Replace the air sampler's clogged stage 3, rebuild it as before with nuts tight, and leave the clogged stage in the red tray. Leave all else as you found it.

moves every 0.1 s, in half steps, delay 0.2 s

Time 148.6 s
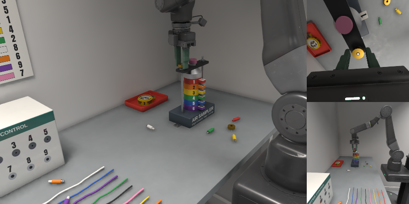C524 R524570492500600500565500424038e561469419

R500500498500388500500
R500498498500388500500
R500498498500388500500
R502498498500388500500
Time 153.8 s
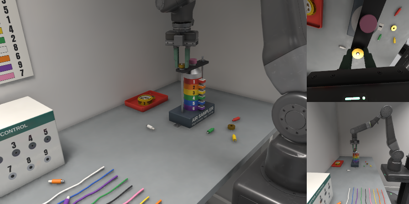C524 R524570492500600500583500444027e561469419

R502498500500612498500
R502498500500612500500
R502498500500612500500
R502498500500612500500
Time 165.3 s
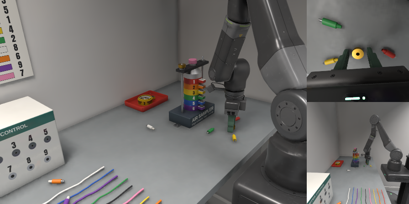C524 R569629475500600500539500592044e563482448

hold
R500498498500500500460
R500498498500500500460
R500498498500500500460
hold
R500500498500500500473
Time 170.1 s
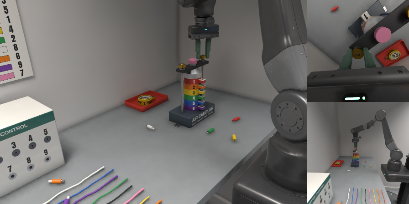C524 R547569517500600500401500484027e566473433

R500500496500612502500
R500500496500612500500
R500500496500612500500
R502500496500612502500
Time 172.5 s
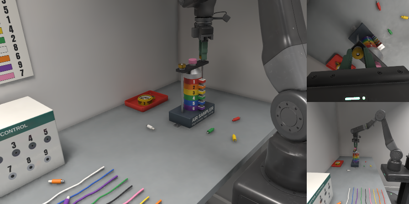C524 R547570517500600500489500401027e566473434

R500500496500606500500
R500500496500566500500
R500500496500524500500
hold
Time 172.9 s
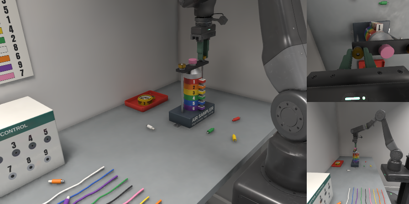C524 R547570517500600500422500437027e566473434

hold
R500500496500500500511
hold
R500500496500498500500
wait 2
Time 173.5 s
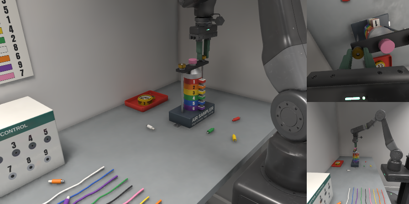C524 R547570517500600500419500441027e566473434

hold
R500498498500492500500
R500496500500454500500
R500496500500412500500
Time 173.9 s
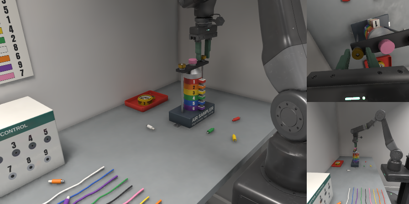C524 R547570516500600500420500440038e566473434

R500496498500392500500
R500498498500388500500
R500498498500388502500
R500498498500388502500
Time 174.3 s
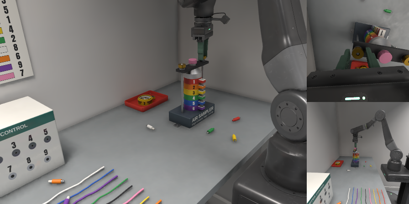C524 R547570517500600500472500404038e566474434

R500498498500388500500
R500498496502388500500
R500498496500388500500
R500498496500388500500
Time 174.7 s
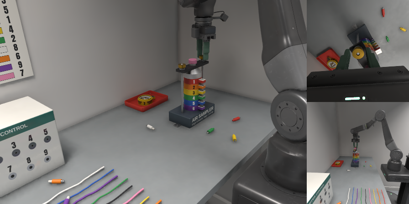C524 R547570517500600500552500415038e566473434

R500500498500388500500
R500498498500388500500
R500498498500390500500
R500498498500390500500
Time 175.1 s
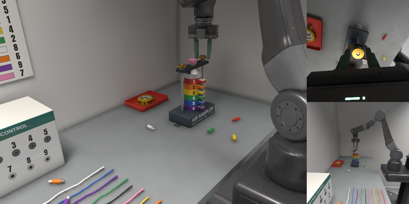C524 R547570517500600500598500481038e566473434

R502498496500388500500
R502498496500388500500
R500498498500388500500
R500498498500388500500
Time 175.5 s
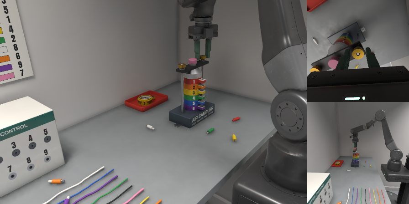C524 R547569517500600500580500560038e566473434

R500500498500388500500
R500498496500388500500
R500498496500388500500
R500498498502388500500
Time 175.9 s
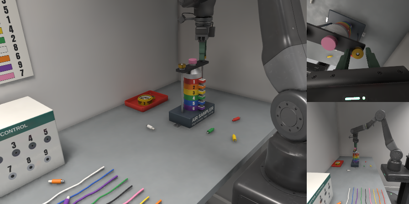C524 R547570517500600500509500600038e566474434

R500498498502388500500
R500498496500388500500
R500498496500388500500
R500498498500388500500
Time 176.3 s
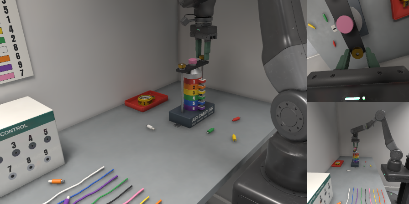C524 R547569517500600500432500574038e566473434

R500498498500388500500
R500500498500396500500
R500500498500436500500
R500498496500476500500
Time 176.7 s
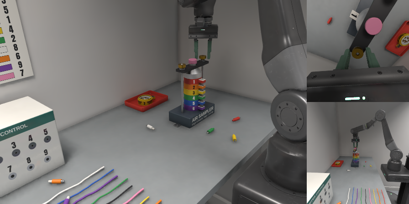C524 R547570517500600500400500500038e566473434

hold
hold
R502498498500502500462
hold
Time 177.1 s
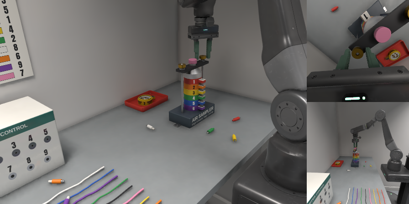C524 R547570517500600500402500480038e566473434

hold
hold
hold
hold
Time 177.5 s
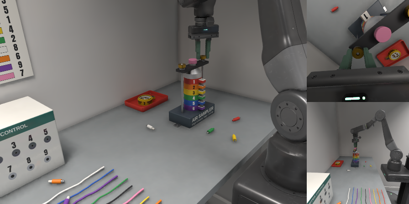C524 R547570517500600500402500481027e566474434

R500498498500508500500
R500498498500546500500
R500498498500588500500
R500498498500608500500
R500498498502610500500
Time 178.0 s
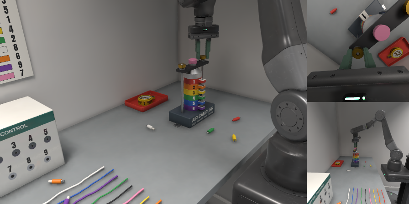C524 R547570517500600500400500504027e566474434

R500498498502612500500
R500498498500612500500
R500498498500612500500
R500498498500612500500
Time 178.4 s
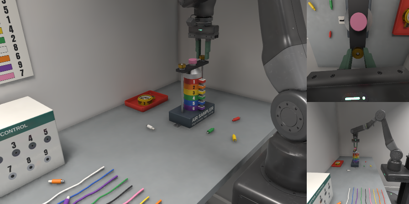C524 R547570517500600500436500576027e566474434

R500498498500612500500
R500498498500612500500
R500498498500612500500
R500498498500612500500
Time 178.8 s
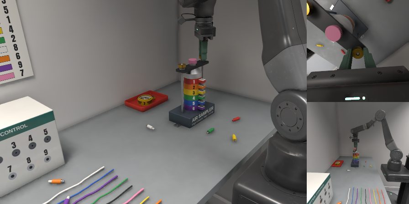C524 R547570517500600500513500599027e566473434

R500498498500612500500
R500498498500612500500
R500498498500612500500
R500498498500612500500
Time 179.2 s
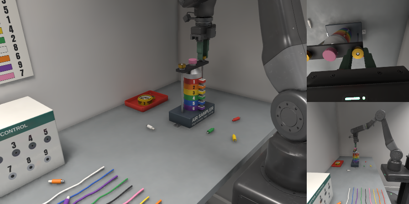C524 R547570517500600500582500557027e566473434

R500498498500612500500
R500498498500612500500
R500498498500612500500
R500498498500612500500
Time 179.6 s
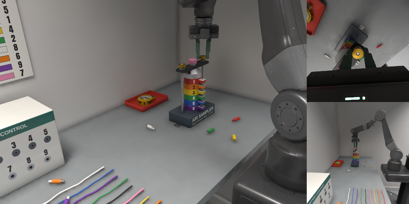C524 R547570517500600500597500477027e566473434

R500498498500612500500
R500498498500612500500
R500498498500612500500
R500498498500612500500
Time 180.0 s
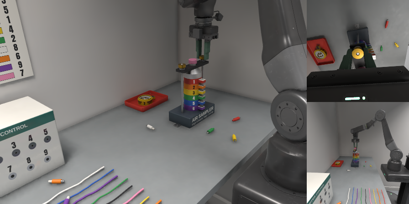C524 R547570517500600500548500413027e566473434

R500498498500612500500
R500498498500612500500
R500498498500612500500
R500498498500604500500
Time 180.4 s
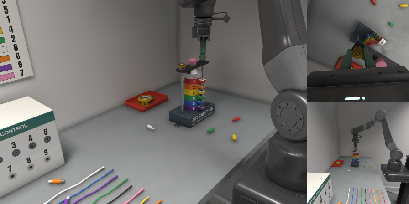C524 R547570517500600500468500405027e566474434

R500498498500566500500
hold
hold
hold
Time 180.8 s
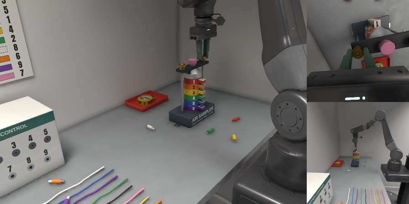C524 R547570517500600500420500440027e566474434

R500498498500500500511
hold
hold
hold
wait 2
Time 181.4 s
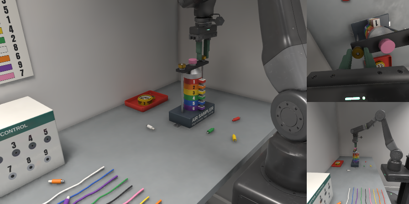C524 R547570517500600500420500440038e566474434

R500500496500476500500
R500500496500432500500
R500498496500400500500
R500498498500388500500
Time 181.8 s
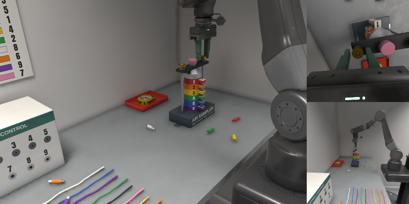C524 R547570517500600500435500424038e566474434

R500498498500388500500
R500498498500388500500
R500498496500388500500
R500498496500388500500
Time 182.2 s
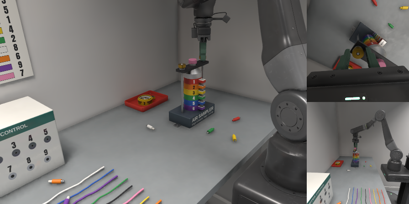C524 R547570517500600500513500401038e566474434

R500498498500388500500
R502498498500388500500
R502498498500388500500
R500498496500388500500
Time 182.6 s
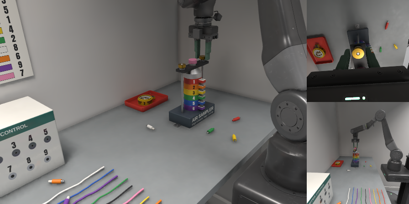C524 R547570517500600500582500443038e566473434

R500498498500388500500
R500498498500388500500
R500498498500388500500
R500498496500388500500
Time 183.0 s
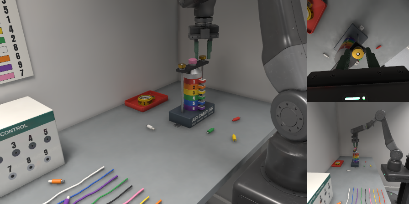C524 R547570517500600500597500523038e566473434

R500498496500390500500
R500498496500390500500
R500498498500388500500
R500500498500388500500
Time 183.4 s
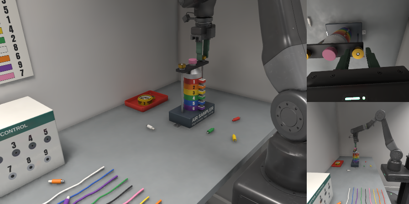C524 R547570517500600500549500587038e566473434

R500500498500388500500
R500498498500388500500
R502498498502388500500
R502498496502388500500
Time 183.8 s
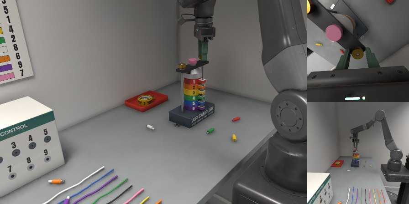C524 R547570517500600499468501595038e566474434

R500498496500388500500
R500498498500388500500
R500498498500388500500
R500498496500388500500
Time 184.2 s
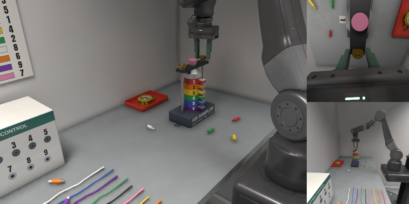C524 R547570517500600500408500540038e566474434

R500498496500414500500
R500498498500458500500
hold
hold
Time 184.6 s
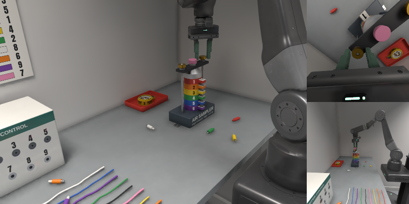C524 R547570517500600500402500481038e566474434

hold
R500498496502500500462
hold
hold
hold
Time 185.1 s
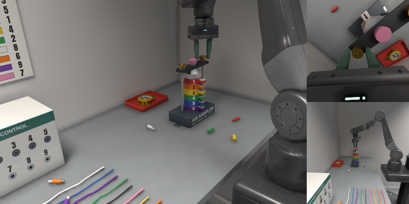C524 R547570517500600500402500481038e566473434

hold
hold
R500498498500524502500
R500498498500570502500
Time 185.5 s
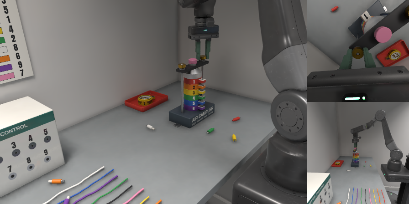C524 R547570517500600500402500481027e566473434

R500498498500602500500
R500498498500610500500
R500498498500610500500
R500498498500612500500
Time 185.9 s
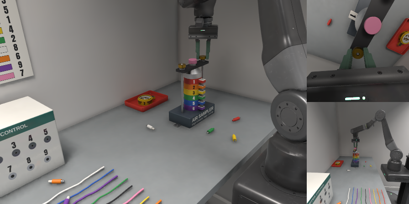C524 R547570517500600500410500544026e566474434

R500498498500612500500
R500498498500612500500
R500498498500612500500
R500498498500612500500
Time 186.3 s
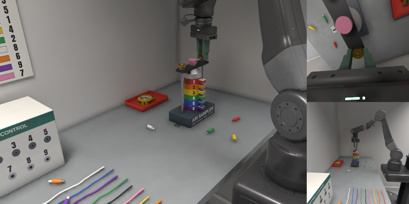C524 R547570517500600500472500596026e566474434

R500498498500612500500
R500498498500612500500
R500498498500612500500
R500498498500612500500
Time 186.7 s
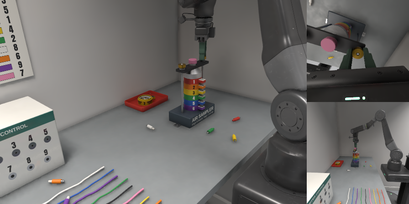C524 R547570517500600500552500585026e566474434

R500498498500612500500
R500498498500612500500
R500498498500612500500
R500498498500612500500
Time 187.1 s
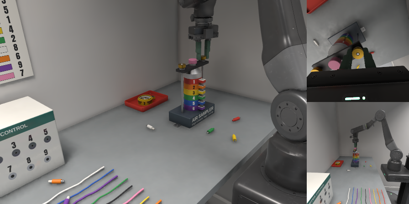C524 R547570517500600500598500519026e566474434

R500498498500612500500
R500498498500612500500
R500498498500612500500
R500498498500612500500
